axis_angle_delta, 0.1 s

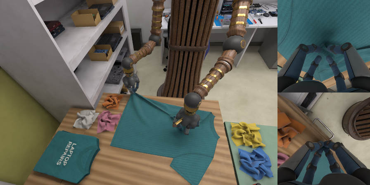R 513 -401 839, -1 0 -100, -8 100 0, 1, tips 0 -11 181, 11 1 181, 0 10 182, -14 2 181. L 764 36 836, 0 0 -100, 8 -100 0, 35, tips 0 30 178, 25 0 177, 0 -25 177, -25 0 177. Base. Camera 1244 -49 1699, -62 -26 -74, -26 96 -11

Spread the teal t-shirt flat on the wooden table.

right position: 0.0 0.0 0.0; gripper: 0.0; thumb: 0.0 1.7 -1.0; index: -2.3 0.0 -1.5; middle: 0.0 -2.4 -1.4; ring: 2.5 -0.2 -1.5
left position: -0.1 0.1 -2.0; rotation: 0.22 -0.97 -0.07 0.3; gripper: 2.6; thumb: 0.0 -0.6 -0.2; index: -0.7 0.0 -0.3; middle: 0.0 0.7 -0.3; ring: 0.7 0.0 -0.3
base: 0.0 0.0 0.0
